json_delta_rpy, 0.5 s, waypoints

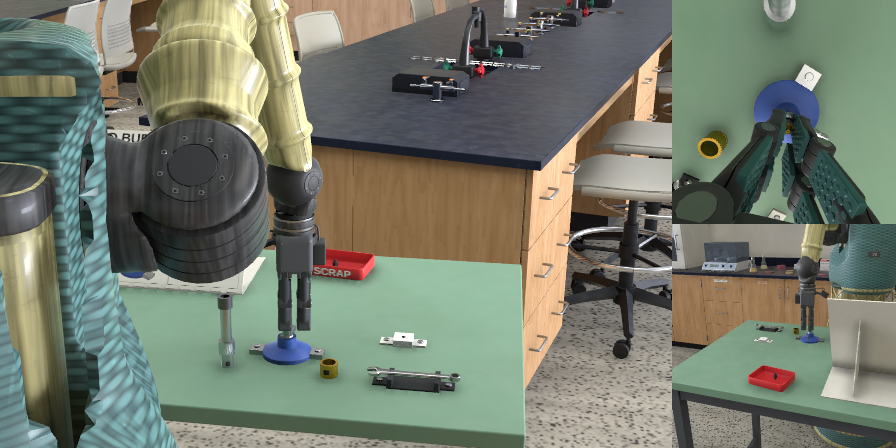R 606 -302 924, 0 1 -100, 100 3 0, 9. Camera -848 -328 1575, 95 -3 -32, -3 -100 0

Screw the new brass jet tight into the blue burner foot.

{"arm": {"position": {"x": -10.8, "y": 6.3, "z": -0.4}, "rotation": {"roll": -0.5, "pitch": 0.4, "yaw": -63.7}, "grip": 0.06}}
